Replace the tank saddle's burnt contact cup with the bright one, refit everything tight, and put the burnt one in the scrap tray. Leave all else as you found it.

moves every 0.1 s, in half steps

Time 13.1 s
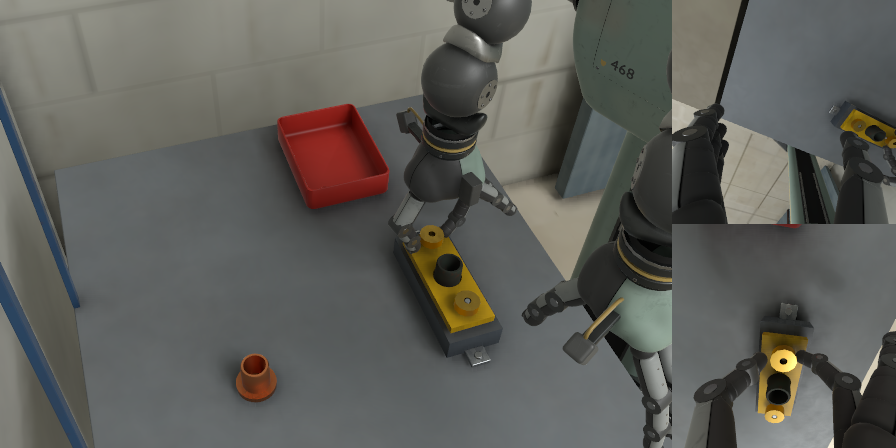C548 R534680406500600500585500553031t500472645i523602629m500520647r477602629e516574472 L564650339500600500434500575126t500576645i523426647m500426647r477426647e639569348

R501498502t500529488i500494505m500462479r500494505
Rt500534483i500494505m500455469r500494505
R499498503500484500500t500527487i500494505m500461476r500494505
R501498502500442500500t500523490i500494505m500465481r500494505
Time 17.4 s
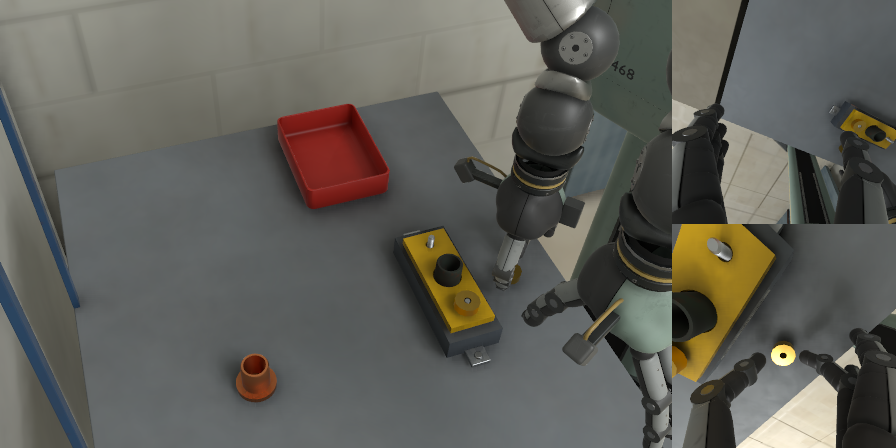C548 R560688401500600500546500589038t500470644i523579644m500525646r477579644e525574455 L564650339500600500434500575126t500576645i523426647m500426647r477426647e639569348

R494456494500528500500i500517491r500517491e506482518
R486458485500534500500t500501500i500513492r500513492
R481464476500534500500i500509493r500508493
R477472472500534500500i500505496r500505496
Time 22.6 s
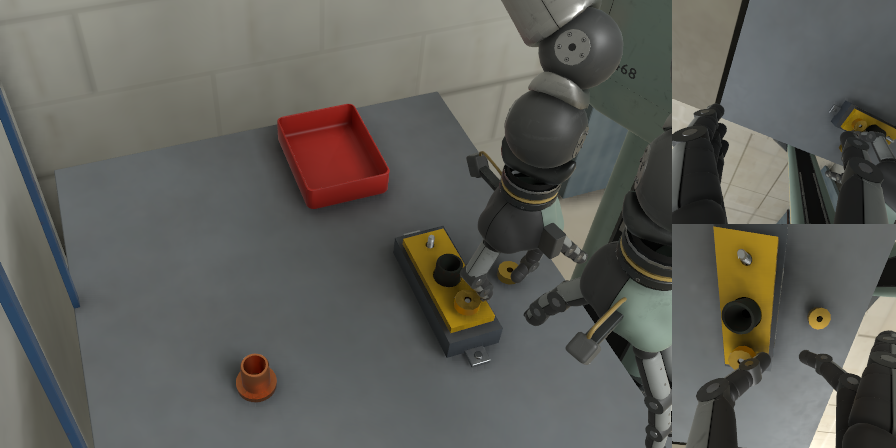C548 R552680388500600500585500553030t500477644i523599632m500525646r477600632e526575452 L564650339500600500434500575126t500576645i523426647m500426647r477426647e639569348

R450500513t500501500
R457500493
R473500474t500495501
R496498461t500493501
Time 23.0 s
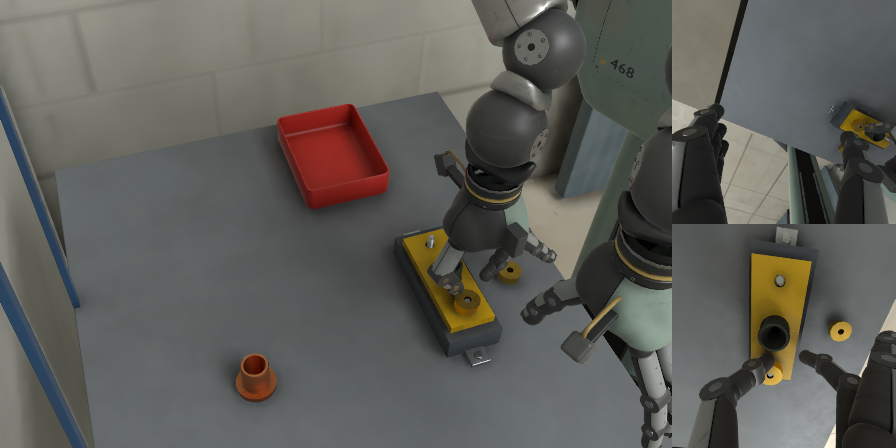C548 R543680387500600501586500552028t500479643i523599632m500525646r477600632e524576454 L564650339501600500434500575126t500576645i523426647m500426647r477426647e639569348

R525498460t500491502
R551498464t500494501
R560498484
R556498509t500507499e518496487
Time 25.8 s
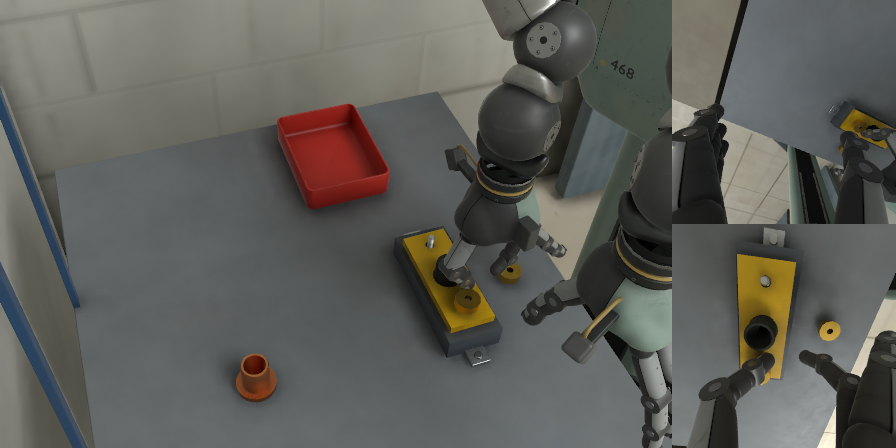C548 R546680389500600500585500552027t500480643i523599632m500525646r477599632e524575455 L564650339500600500434500575126t500576645i523426647m500426647r477426647e639569348

R478498471t500491502
R501498462t500490502r500502498
R530498460t500491502i500503497
R551498468t500496501
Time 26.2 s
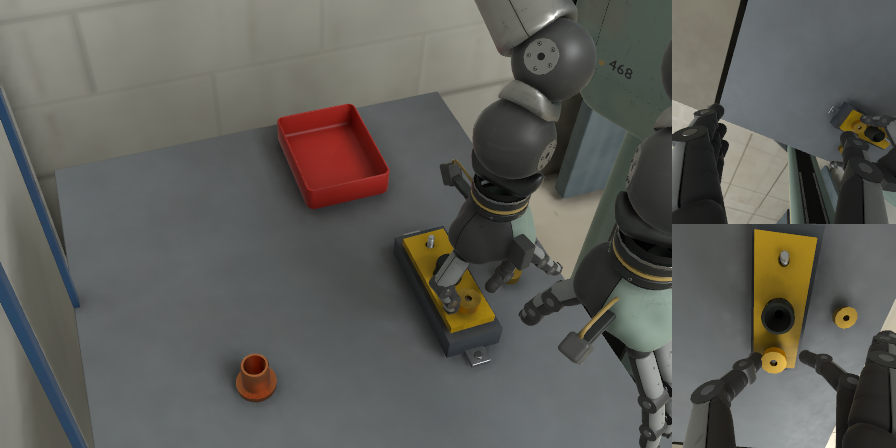C548 R546680382500600500586500552042t500465646i523598633m500525646r477598633e526577451 L563650339501600500434500575126t500576645i523426647m500426647r477426647e639569348

R559498491e525498476
R550498515t500506499
R529498534t500509498
R500498544t500510498
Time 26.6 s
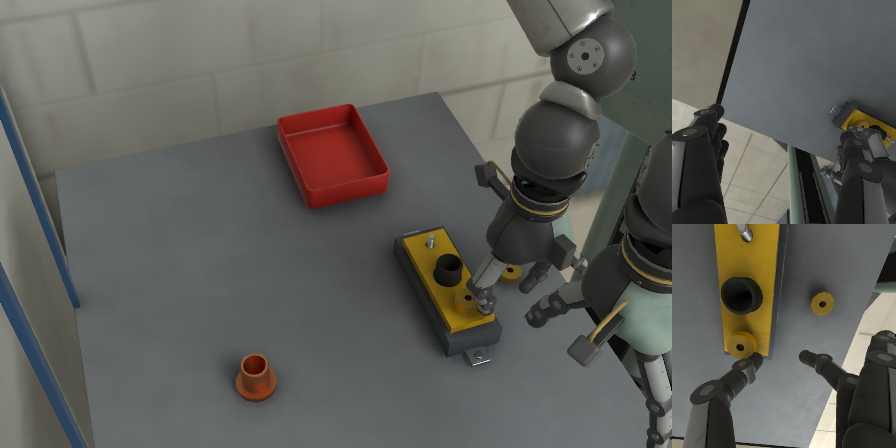C548 R555679384500600500585500553039t500469645i523598633m500525646r477598633e528576449 L565650338500600500434500575126t500576645i523426647m500426647r477426647e639569348

R472498544t500509498
R454500532t500505499
R448500510
R460500486t500498501
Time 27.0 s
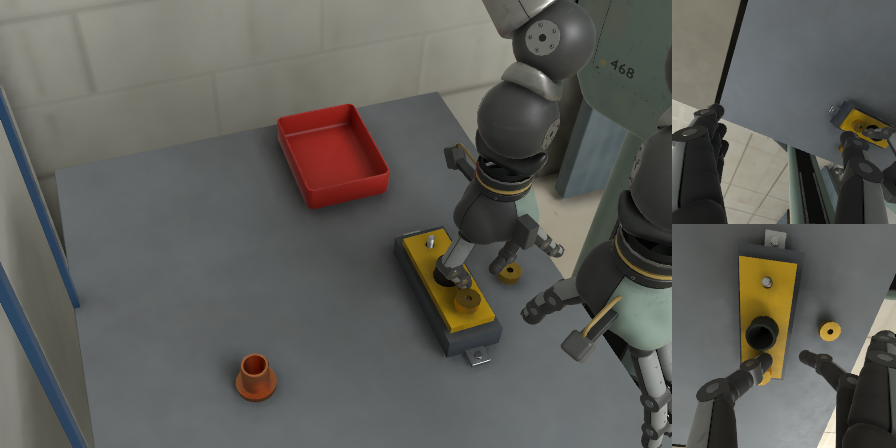C548 R546679389500600500585500552030t500477643i523598633m500525646r477598633e523575456 L564650339501600500434500575126t500576645i523426647m500426647r477426647e639569348

R483500471t500497501
R496500465t500496501
R500500465t500496501
R499500475i500505496m500498501r500505496
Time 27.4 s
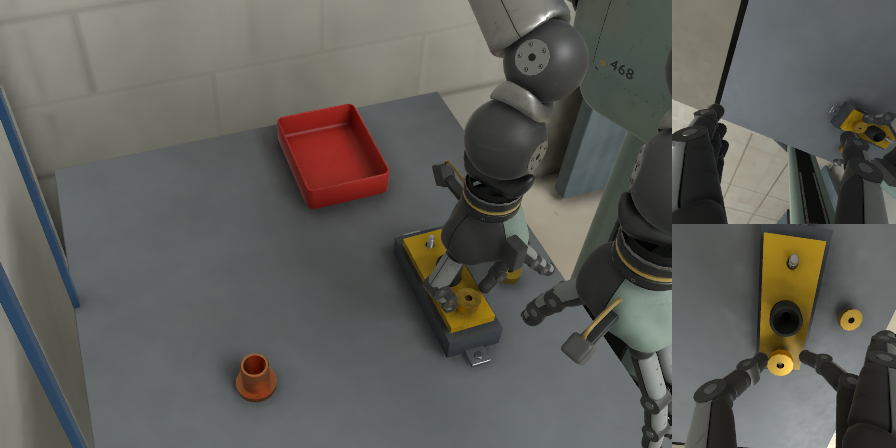C548 R543680382500600500585500552034t500473645i523598633m500525646r477598633e525577451 L564650339500600500434500575126t500576645i523426647m500426647r477426647e639569348

Rm500496501
R500500500500498500500
Rt500501500m500497499
Rt500514496i500500499m500480492r500499501
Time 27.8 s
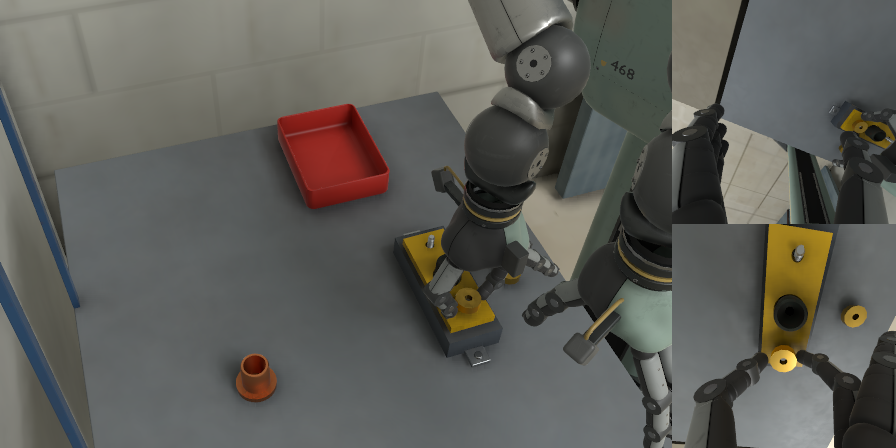C548 R543680381500600500585500553030t500473645i523601630m500521646r477603629e526578450 L564650339500600500434500575126t500576645i523426647m500426647r477426647e639569348

Rt500502500i500501498m500498500r500500499
Rt500503501m500502501
R499498503498482501500t500507499i500502498m500489497r500499501e509492499
R499498503498440501500t500518494i500501500m500472487r500498502
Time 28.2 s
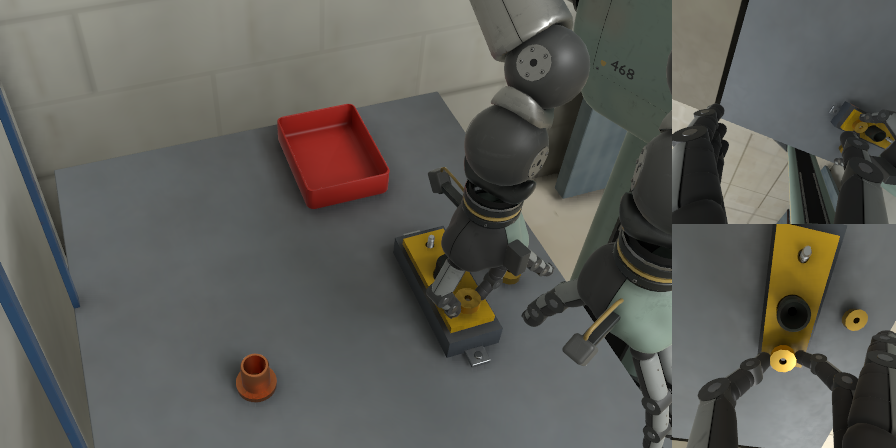C548 R543680381500600500578500563024t500477645i523598633m500519646r477599632e526577450 L564650339500600500434500575126t500576645i523426647m500426647r477426647e639569348

R501498502501406502500t500523489i500497502m500463479r500496503
R501498502501392502500t500520491i500495504m500468483r500493505
R501496502500408500500t500518493i500494505m500472487r500493505e525480499
R501494502500450500500t500516494i500493505m500474488r500493505
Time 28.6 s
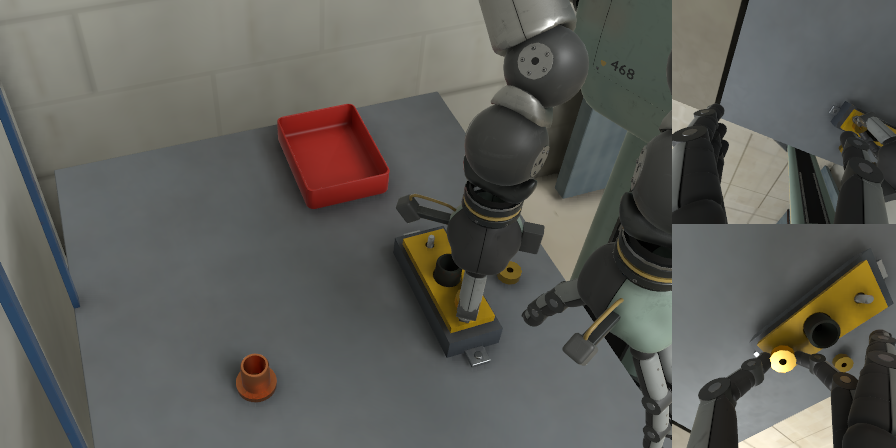C548 R543680381500600500520500598021t500478644i523593637m500518646r477593637e531572451 L564650339500600500434500575126t500576645i523426647m500426647r477426647e639569348

R501492502t500515495m500475489r500493504
R501492502500498500500t500514496m500476490r500493504
R501492502i500496503m500477490r500494504
R501494502t500513496i500495503m500478491r500493504
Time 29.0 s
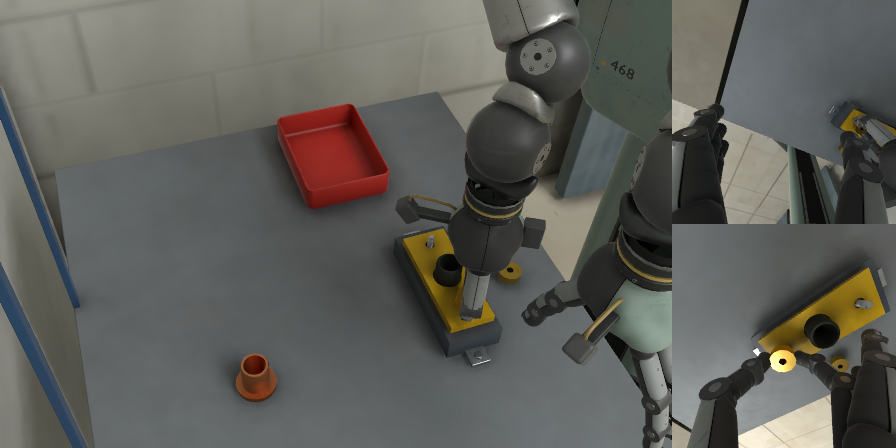C548 R543679381500600500518500598022t500478644i523588640m500518646r477585642e533571451 L564650339500600500434500575126t500576645i523426647m500426647r477426647e639569348

Rt500512496i500496502m500480492
Rt500511497i500500499m500481493r500498501
Rt500510497i500499500m500482494r500498500
R501492502t500509497i500497502m500484494r500498500
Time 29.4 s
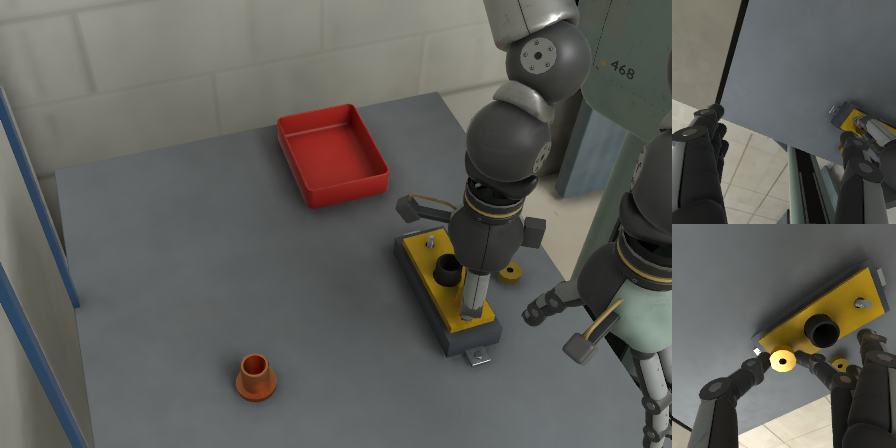C548 R543679381500600500518500598022t500478645i523585642m500518646r477581644e533571451 L564650339500600500434500575126t500576645i523426647m500426647r477426647e639569348

R502478503500504500500t500508497i500494503m500485494r500498501
R512470505500510500500t500507498i500495502m500487495r500498501
R536478509498518501500t500506498i500498501m500488496
R557496515500524500500i500498501
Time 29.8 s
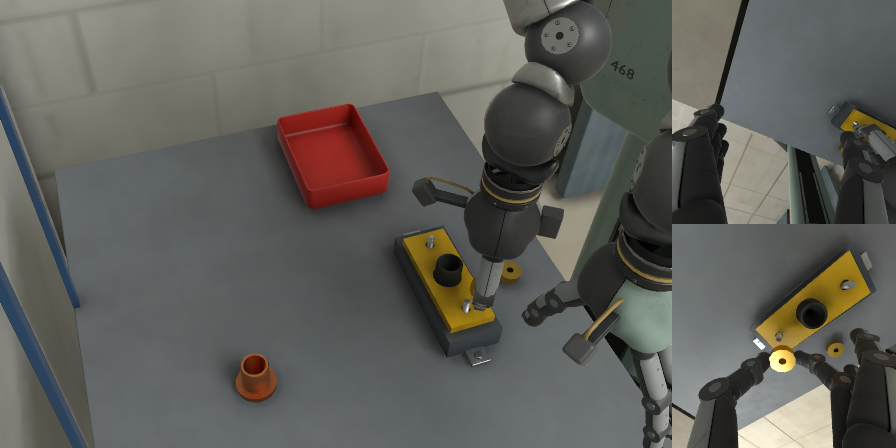C548 R547674382500600500525500597023t500477645i523580644m500518646r477579645e534569452 L564650339500600500434500575126t500576645i523426647m500426647r477426647e639569348

R572520516500526500500i500498501
R576540516500526500500t500507498i500498501
R565548513499526498500
R545548511499528498500e501528469
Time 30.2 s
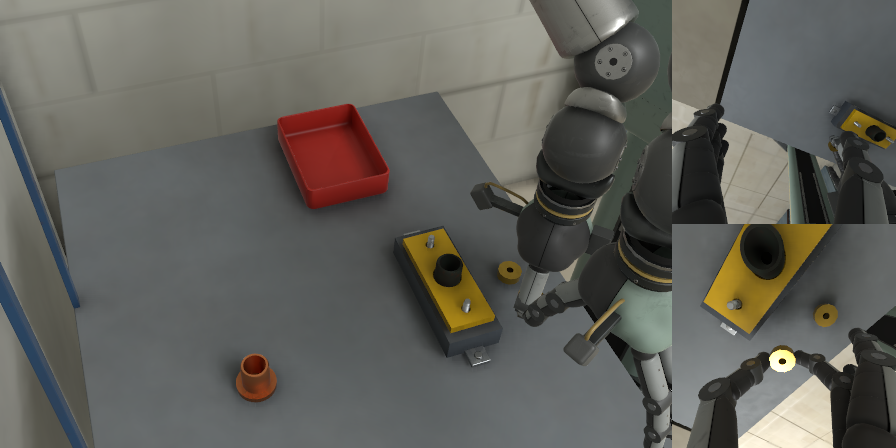C548 R562681384500600500544500590023t500477645i523578645m500518646r477578645e534573447 L564650339500600500434500575126t500576645i523426647m500426647r477426647e639569348

R528546509499528498500
R513538506500522500500
R505528504500512500500
R501518502
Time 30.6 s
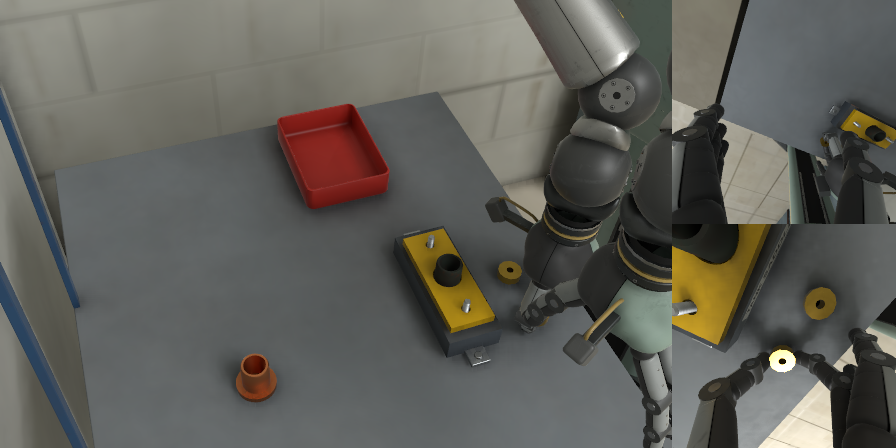C548 R566690385500600500558500582023t500477645i523578645m500518646r477578645e533578442 L564650339500600500434500575126t500576645i523426647m500426647r477426647e639569348

R499510503
Rt500505499m500492498
R500500504t500501500m500499500
Rt500499500m500501500
hold
Rt500499500m500501500
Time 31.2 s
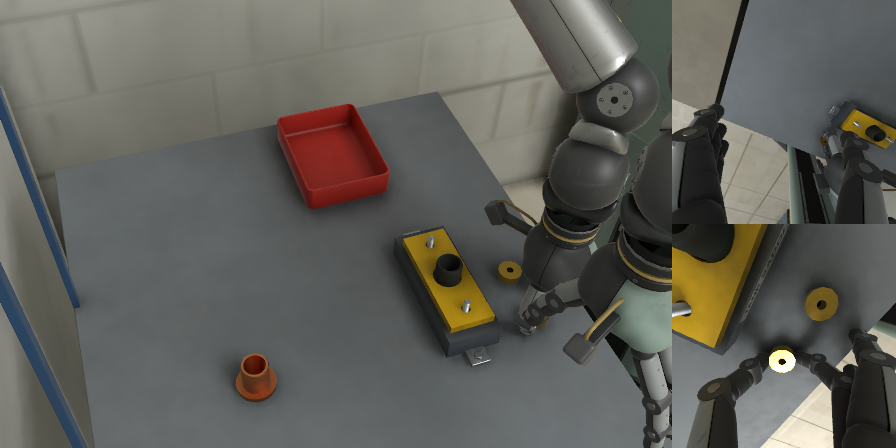C548 R566691385500600500558500582026t500475645i523578645m500519646r477578645e533579442 L564650339500600500434500575126t500576645i523426647m500426647r477426647e639569348

Rt500499500m500501500
Rt500495500m500505500
Rt500493500i500511494m500510500r500511494
Rt500492500i500516490m500511500r500514492
Rt500493500i500518489m500510501r500514492
R501496502i500513491r500513491
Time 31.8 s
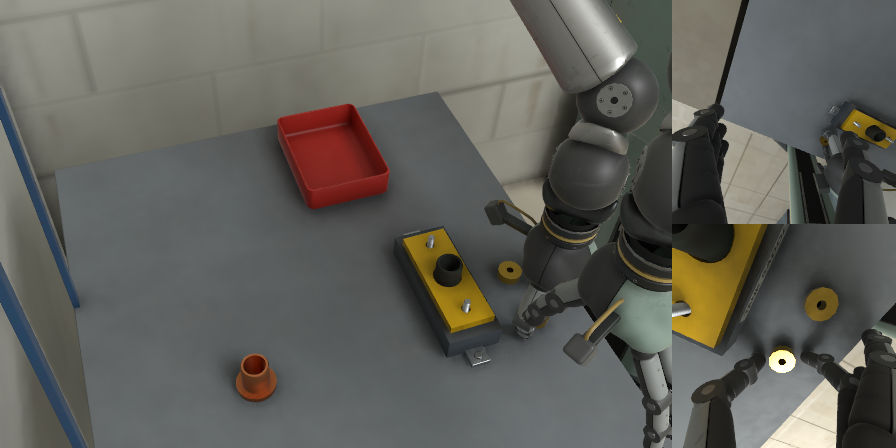C548 R566691385500600500558500582041t500469645i523592638m500527646r477590639e533579442 L564650339500600500434500575126t500576645i523426647m500426647r477426647e639569348

R501484502t500499500i500511491m500504501r500513490
R499468503500502500500t500504499i500505495m500495499r500509493
R494450506500512500500t500513497i500502498m500480495r500502499
R486438508500524500500t500499500i500502498m500502500r500503498
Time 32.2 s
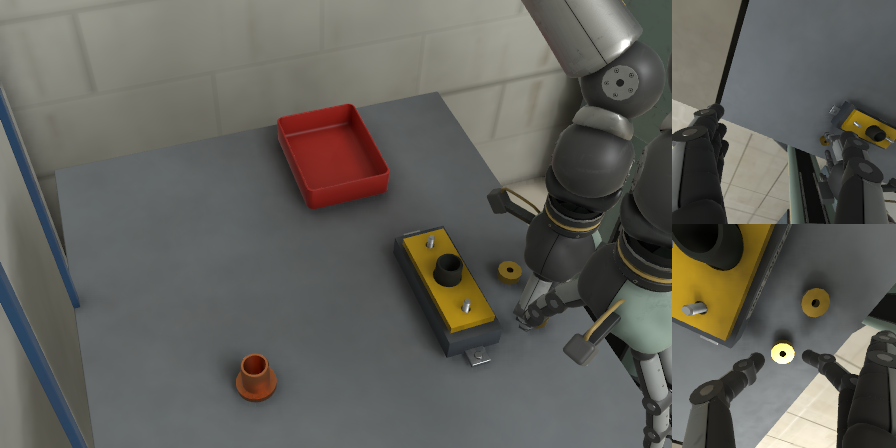C548 R566687385500600500559500581042t500468645i523598633m500528646r477601630e533576445 L564650339500600500434500575126t500576645i523426647m500426647r477426647e639569348

R458442515498530501500t500492501i500505496m500511501
R430456522500532500500t500486501m500520502e467482551
R418470527499532498500t500487501m500514501e465488551
R425480525500532500500m500508500
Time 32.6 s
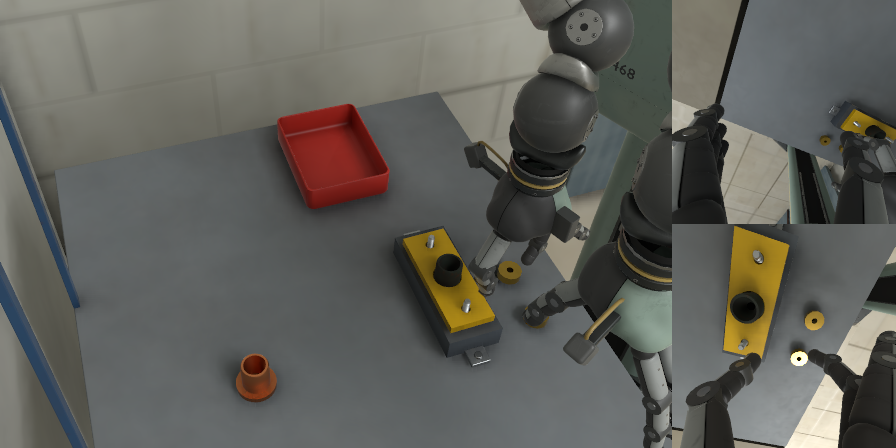C548 R552675389500600500578500563057t500462645i523601631m500537647r477603629e527572456 L564650339500600500434500575126t500576645i523426647m500426647r477426647e639569348

R436486521500532500500t500495500i500502498
R447488517500532500500
R461490513500530500500
R474494511500528500500i500502498
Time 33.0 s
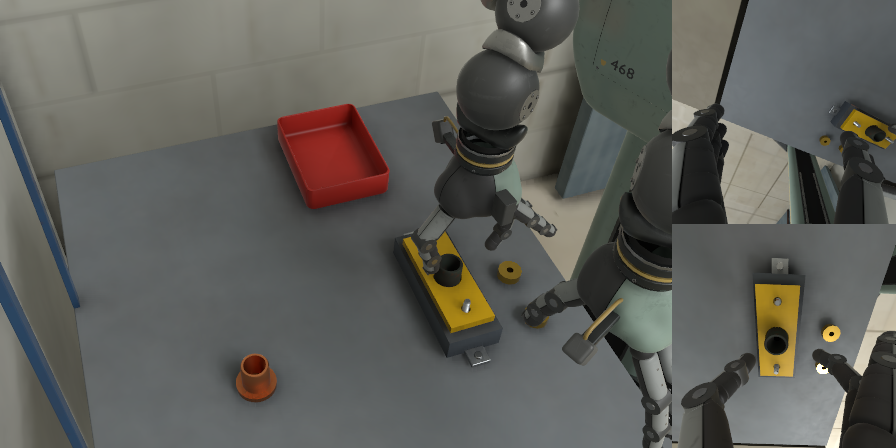C548 R541673393501600500591500542065t500458645i523601631m500541647r477603629e522572462 L564650339500600500434500575126t500576645i523426647m500426647r477426647e639569348

R486496508501520502500i500503497
hold
hold
hold
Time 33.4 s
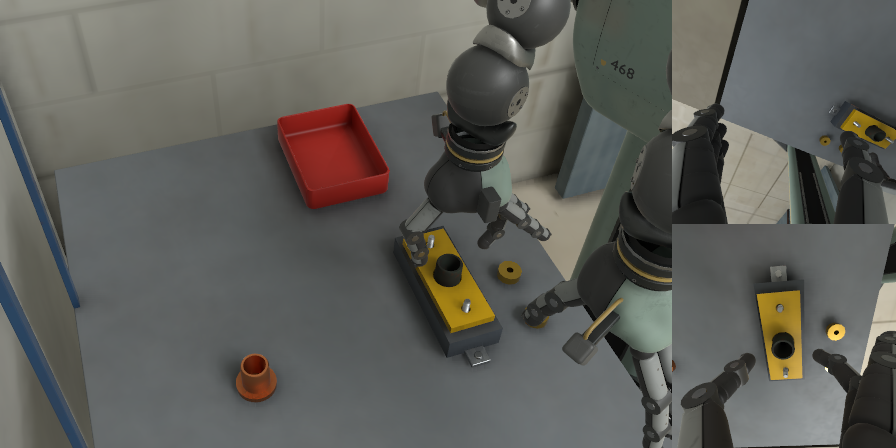C548 R539673394500600500594500534066t500458645i523601631m500541647r477603629e521573463 L564650339500600500434500575126t500576645i523426647m500426647r477426647e639569348

R500514500
R500530500
R500540500500498500500
R500542500t500502500i500502498m500498500
